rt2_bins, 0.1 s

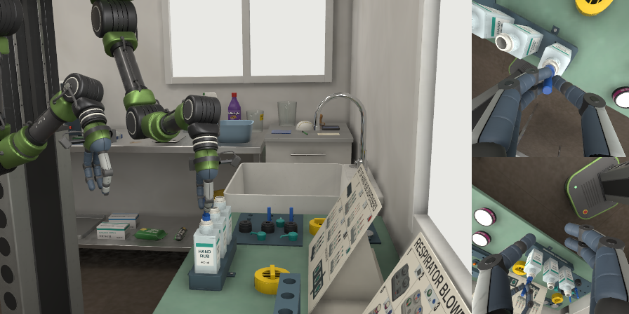R 391 -196 282, 0 0 -100, -91 42 0, 41, tips 0 -30 145, 12 29 147, -12 28 146. L 588 -36 218, -16 19 -97, 65 -72 -24, 0, tips 0 10 146, 12 -7 147, -12 -8 147. Base. Camera 1266 -1051 592, -49 85 -20, 87 50 -2

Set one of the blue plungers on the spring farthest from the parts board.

0 128 128 128 128 128 128 171 128 128 128 128 128 128 128 128 128 127 129 127 123 124 128 255 128 128 128 128 128 128 128 128 128 128 128 128
